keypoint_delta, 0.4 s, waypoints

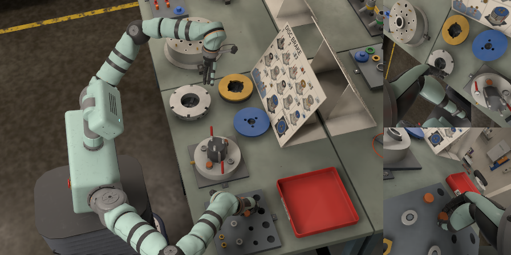R 81 1629 813, 0 100 0, 89 0 45, 18, tips 13 24 104, 17 55 105, 3 54 105. L -33 1397 1233, -10 69 -72, 19 -69 -69, 81, tips 13 10 103, 18 -89 104, 3 -90 105. Base. Camera 2545, -6 80 59, 100 7 0

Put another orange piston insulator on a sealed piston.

R493463511516501505488500492t501508498i500493498m500496499 L500500500t500500500i500500500m500500500 B500500500
